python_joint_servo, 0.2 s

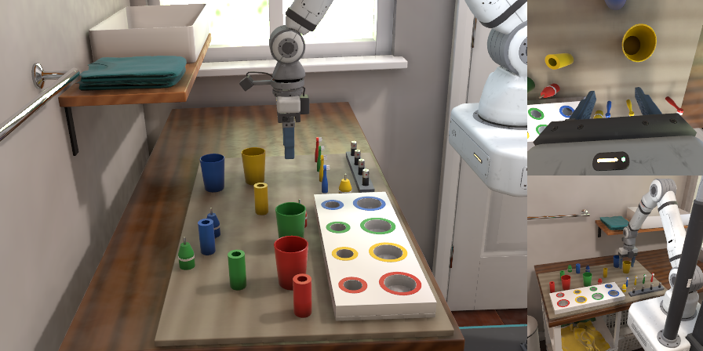R joints -2 34 112 0 33 2, 553 14 114, 1 0 -100, -1 -100 0, 72. Torso joints 564. Base. Camera 606 1225 570, 0 -92 -40, -100 1 -4
arm.servo_j([-0.028, 0.595, 1.961, 0.004, 0.579, 0.033])
arm.gripper.move(0.072)
torso.move(0.564)
base.move(0.000, 0.000, 0.000)

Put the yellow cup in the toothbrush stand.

arm.servo_j([-0.010, 0.618, 1.913, 0.004, 0.603, 0.015])
